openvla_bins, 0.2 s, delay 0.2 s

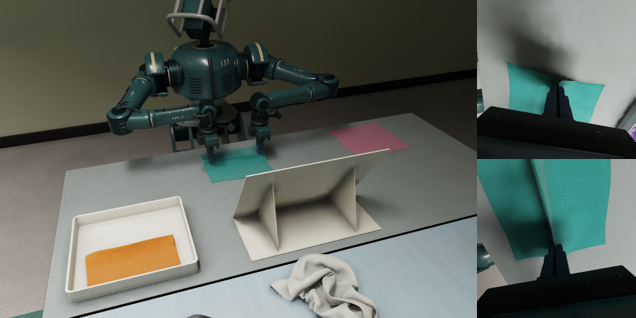R -107 0 1461, 2 85 53, 30 50 -81, 2. L 85 -34 1507, 3 85 53, 29 50 -82, 2. Base. Camera 807, -2 -85 -53

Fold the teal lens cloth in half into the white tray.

127 124 125 128 128 128 0 128 124 125 128 128 128 0 128 128 128
